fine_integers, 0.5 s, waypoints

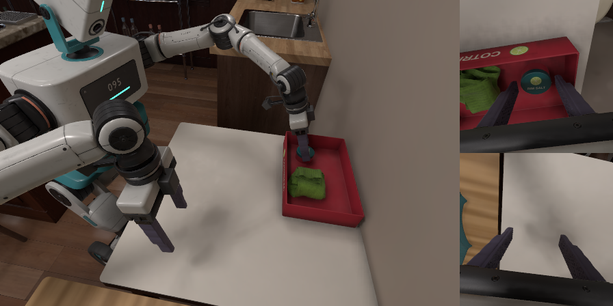R 478 -241 127, 17 5 -98, -28 96 0, 90. L 691 209 46, 37 9 -93, -24 97 0, 72. Base. Camera 673 -439 595, -26 67 -70, 92 40 4
47788,-24107,12654,-4178,29401,394,9022,69124,20924,4571,-3331,27344,664,7214,0,0,0

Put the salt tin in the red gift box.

47783,-24103,12659,-4177,29400,392,9022,63819,19614,13124,-3325,27361,641,10014,1,0,-2
